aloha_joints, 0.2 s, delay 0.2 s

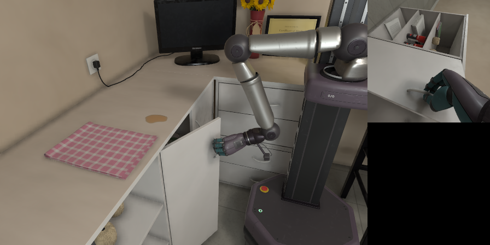R joints 84 95 5 110 -8 -90 -80, 141 -403 653, -36 -79 -49, 91 -41 0, 0, tips 16 39 123, 22 52 124, 5 47 122, -12 49 120, -27 53 109. Torso joints 698. Camera 994 -179 1347, -77 -34 -53, -38 93 -5
[1.460, 1.650, 0.079, 1.922, -0.139, -1.577, -1.394, 0.00, 0.016, 0.039, 0.123, 0.022, 0.052, 0.124, 0.005, 0.047, 0.122, -0.012, 0.049, 0.120, -0.027, 0.053, 0.109, 0.698]

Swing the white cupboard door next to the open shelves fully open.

[1.343, 1.825, 0.486, 1.907, 0.280, -1.851, -1.559, 0.00, 0.021, 0.075, 0.103, 0.019, 0.032, 0.114, 0.005, 0.046, 0.121, -0.012, 0.049, 0.120, -0.026, 0.049, 0.108, 0.697]
